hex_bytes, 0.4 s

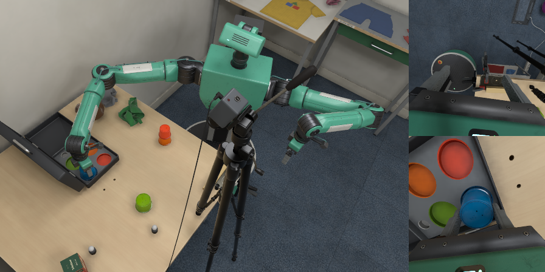R -417 1350 734, 0 100 1, 64 1 -77, 63. L 507 1127 743, 0 100 1, -64 0 -77, 110. Base. Camera 1418, 9 81 58, 99 -11 0

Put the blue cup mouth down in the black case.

80480E85F800800800721800800800800800800000800800800
